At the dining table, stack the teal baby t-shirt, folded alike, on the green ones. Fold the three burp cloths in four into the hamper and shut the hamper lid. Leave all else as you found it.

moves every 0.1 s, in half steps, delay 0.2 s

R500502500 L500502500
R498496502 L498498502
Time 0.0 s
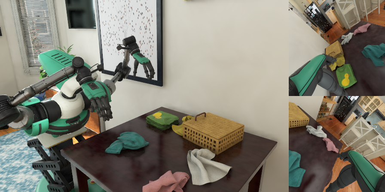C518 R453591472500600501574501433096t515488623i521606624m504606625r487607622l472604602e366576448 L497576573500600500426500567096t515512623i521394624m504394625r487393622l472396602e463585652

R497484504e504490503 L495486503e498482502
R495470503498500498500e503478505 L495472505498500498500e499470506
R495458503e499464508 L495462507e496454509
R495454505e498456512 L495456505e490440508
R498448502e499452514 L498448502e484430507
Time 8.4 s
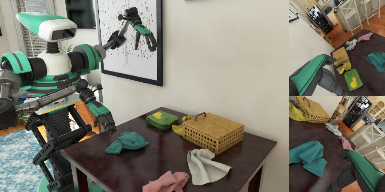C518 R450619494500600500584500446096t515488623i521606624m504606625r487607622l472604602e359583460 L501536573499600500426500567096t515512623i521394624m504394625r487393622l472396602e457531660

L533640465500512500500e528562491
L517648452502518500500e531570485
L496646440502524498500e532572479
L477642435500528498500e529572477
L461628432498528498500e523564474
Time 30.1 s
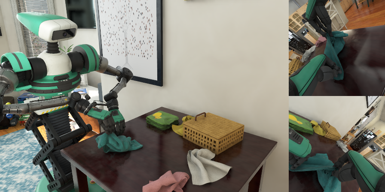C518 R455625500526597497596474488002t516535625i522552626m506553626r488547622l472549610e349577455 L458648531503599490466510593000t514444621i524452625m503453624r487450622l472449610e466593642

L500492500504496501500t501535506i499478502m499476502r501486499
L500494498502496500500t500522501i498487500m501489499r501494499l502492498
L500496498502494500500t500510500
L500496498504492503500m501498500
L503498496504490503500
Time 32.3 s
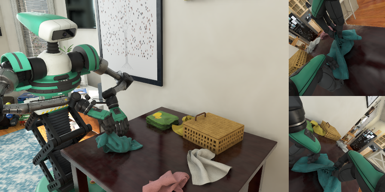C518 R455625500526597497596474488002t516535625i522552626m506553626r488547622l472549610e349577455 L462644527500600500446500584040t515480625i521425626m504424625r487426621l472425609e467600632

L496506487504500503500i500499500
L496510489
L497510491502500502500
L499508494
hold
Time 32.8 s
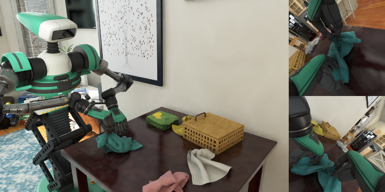C518 R455625500526597497596474488002t516535625i522552626m506553626r488547622l472549610e349577455 L461644524499600502446498584040t515481624i521426625m504425625r487425621l472423609e467602628

hold
hold
hold
L500506500
L500512500
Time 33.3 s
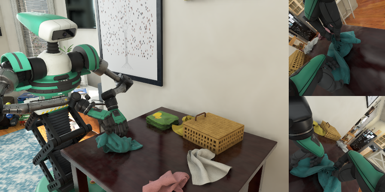C518 R455625500526597497596474488002t516535625i522552626m506553626r488547622l472549610e349577455 L461644523498600503446497584040t515481624i521426625m504425625r487425621l472423609e467602627

L500514500
L500514500
L500514500
L500514500
L500514502
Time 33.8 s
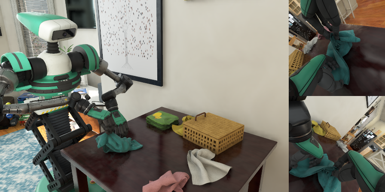C518 R455625500526597497596474488002t516535625i522552626m506553626r488547622l472549610e349577455 L461647523498600502446497584040t515481624i521426625m504425625r487425621l472423609e466603627

L500502500m500501501
L500500502
hold
hold
hold
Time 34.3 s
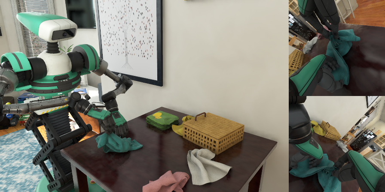C518 R455625500526597497596474488002t516535625i522552626m506553626r488547622l472549610e349577455 L461647523498600502446497584040t515481624i521426625m504426625r487425621l472423609e466603627

Lm499500500
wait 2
L498506502
Lm500499500
L500506500
L500508500
hold
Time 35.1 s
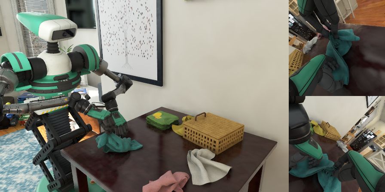C518 R455625500526597497596474488002t516535625i522552626m506553626r488547622l472549610e349577455 L461648523498600502446497584040t515481624i521426625m503426625r487425621l472423609e466603627

Lm501499501
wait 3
L498508502
Lt500499500m500499501r500503500l500503500
Lt501489498i500505499m500502500r500506500l500506500
Lt501480496i500510498m500505499
L500510500t502477494i500513498m500506499l500504500
Lt502480493i499512497m500507499r500503500l500503500
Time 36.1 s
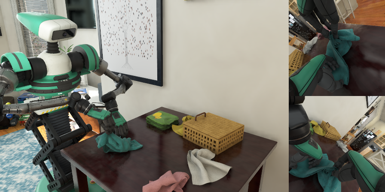C518 R455625500526597497596474488002t516535625i522552626m506553626r488547622l472549610e349577455 L461648523499600502446498584039t515480624i521426625m504426625r487427621l472425609e466603627

L498506502t501489497m500506500r500505500l500505500
Lt499499501i500503500r500505500l500505500
L498508502t498521507i501491503m500498502r500498500l500499500
Lt498518506i501493503m500499502r500499500l500499500
L500508502
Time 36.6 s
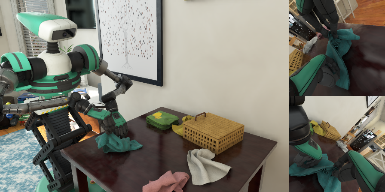C518 R455625500526597497596474488002t516535625i522552626m506553626r488547622l472549610e349577455 L461648523498600502446497584000t517454618i520441622m504436623r487435621l472433609e465603627

Lt499502501i500501501m500500502r500502501l500502500
Lt500493499i500502500m500499501r500504501l501504500
Lt502482495i500507498m500501500l501504500
Lt503476491i499511496m500504499r500503500l500503500
Lt503476490i499512496m500505499l500502500
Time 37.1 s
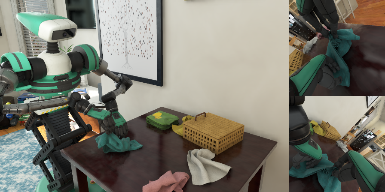C518 R455625500526597497596474488002t516535625i522552626m506553626r488547622l472549610e349577455 L461648523499600502446498584018t515469624i521437625m504436624r488436622l472434609e465603627

Li499509496m500505499r500502500l500502500
Lt503483491i500512495m500505499r500502500l500502500
Lt503483491i500514495m500505499r500502500l500502500
L498508502t503483490i500515494m500505499r500502500l500502500
Lt503483490i499516494r500502500l500502500
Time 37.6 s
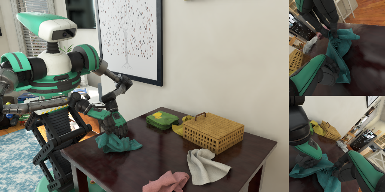C518 R455625500526597497596474488002t516535625i522552626m506553626r488547622l472549610e349577455 L461649523498600502446497584000t516449618i520442623m504442622r488440622l472438609e465603627

Lm500505499r500502500l500503500
L500508502t499516507i499496502m500495503r500500501l500501500
L500502500500500500500i499501501m500499503
Lt501501502i499503499m500498502r500501500l500501500
Lt503479490i499511495m500503499r500502500l500502500
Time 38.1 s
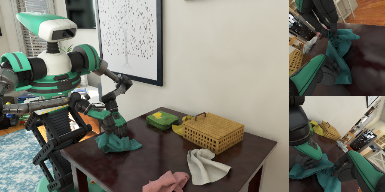C518 R455625500526597497596474488002t516535625i522552626m506553626r488547622l472549610e349577455 L461649523498600502446497584000t515453621i522442625m504444623r488443622l472441609e465604627

Lt505468483i499515493m500506497r500502500l500502500
Lt504474485
Lt504483491i498512495m500503499
Lt503489495i498509497m500502500r500501500
Lt503493497i498507498m500501500
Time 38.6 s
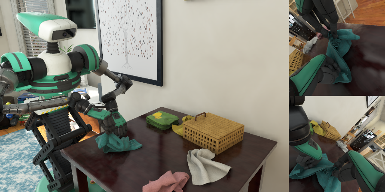C518 R455625500526597497596474488002t516535625i522552626m506553626r488547622l472549610e349577455 L461648523499600502446498584000t514448620i522444624m504445623r488445622l472443609e465604627

Lt503495498i499507498l500501500
Lt502497499i499506498m500500501
Lt502499500i499504499r500501500
Lt502501501i500503499m500499501
Lt502494498i500507498m500501500l500501500
L500500502t504481490i499513494m501504498r500501500
L502494502t505472483i498519492m501507497
L502486502
L502482502500502500500i500519492
L502482502498506500500i503520491r500501500
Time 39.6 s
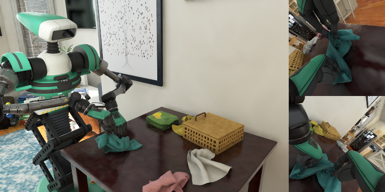C518 R455625500526597497596474488002t516535625i522552626m506553626r488547622l472549610e349577455 L461648523499600502446497584000t513448620i520444625m504445624r488447622l472445609e466603627

L503484507496508497500
L504486509494510497500
Li500520491m500508496l500501500
hold
hold
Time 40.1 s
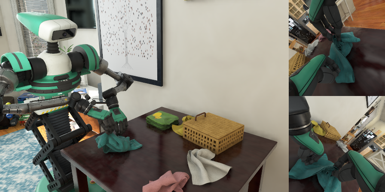C518 R455625500526597497596474488002t516535625i522552626m506553626r488547622l472549610e349577455 L462643525500600500451500587000t513447620i520444625m504445624r488448622l472445609e467600630

L500502500t506479487i500517492m501507497
Lt505487492i501512495m501504498
Lt503495497i501507498m501502500
R500502498 L502498502t501503500i500502500m500500501
R502504490500500502500 L503492505498504500500t500508502i499499501m500498501
R505506483501500504500 L506486509498506498500t500510502i500497501m500496501r500498500l500498501
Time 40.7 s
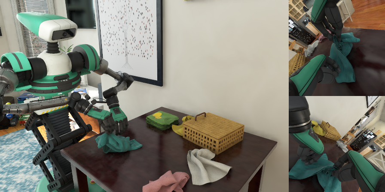C518 R455625500526597497596474488002t516535625i522552626m506553626r488547622l472549610e349577455 L462642525500600499452500588000t514447620i523445625m503445624r488448622l472446609e467600631

R506508477501500506500 L510482514496508497500t500520504i501488502m500489502r499487501l497488502
R507512473501500508500 L510478514496510497500t500531503i500476501m500482501r499476501l499475501
R509516471501500508500 L511476516496510497500t500532501i499480500m500480500r500474500l501476500
R509518471501500508500 L515476517496510499500i498483499m501485500r501484499l501483499
R509520471501500508500 L515478517498512500500i499492499m500489500r501490499l502490498
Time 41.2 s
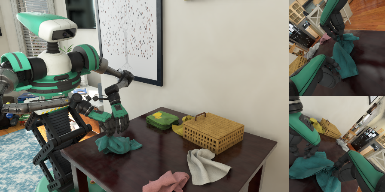C518 R457627495521598497597479488002t516535625i522552626m506553626r488547622l472549610e349576455 L464638527501600497457503590023t514470624i523431627m503434626r487435623l470433611e469595635

R509522473501500506500 L516480515498512500500t501503500m500494499r500495499l501494499
R509524475501502504500 L516482513500512500500m500497499
R506528477501500504500 L516484511500510500500t501499500i500500499
R506530477501500506500 L518486511500510500500t500499500
R508532479501500506500 L517488509500512500500
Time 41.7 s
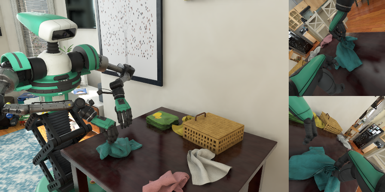C518 R459632488515599498598485487002t516535625i522552626m506553626r488547622l472549610e351575455 L468631532502600495467505594061t515492624i521415626m504416625r487416622l472413609e471585642

R507532483499500504500e512496502 L517488507500510500500
R504528487499500504500 L515492507500508500500
R504520489 L511494504500506500500
R501518494502500502500 L508498503500504500500
R500510498
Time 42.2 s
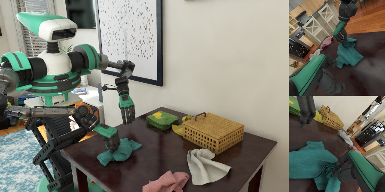C518 R461640482510599499599490487002t516535625i522552626m506553626r488547622l472549610e354576456 L472627534501600495476505597060t515491624i521415625m504416625r487415621l472413609e471579645

hold
hold
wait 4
Rt505542478i497476489
Rt503533484i498484493m499493495r499505501l499505501
Rt501509495i499504499m498509499r499514501l498517501
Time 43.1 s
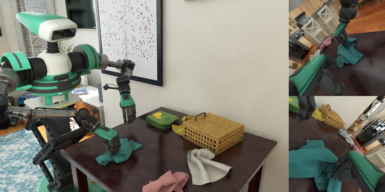C518 R461642482509600499599491487002t516535625i522552626m506553626r488547622l472549610e354576456 L473627534501600495478505597060t515491624i521415625m504416625r487415621l472413609e472578645

Rt499486499i499521499m498521499r499523500l499525500
Rt499479500i499521500m499517500r500521500l501523499
Rt500476501i499521499m500516500r501512499
Rt500489500i500509499m500507500r501509499l501507499
Rt500498500i500502499
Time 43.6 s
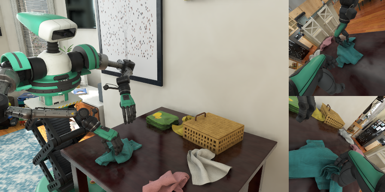C518 R461642482509600499599491487035t515522624i521572626m504572625r487571623l471575610e354576456 L473627534501600495478505597060t515491624i521415625m504416625r487415621l472413609e472578645

Ri500499500
hold
Rt500501500
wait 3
R500492500
R500482500
R498468502
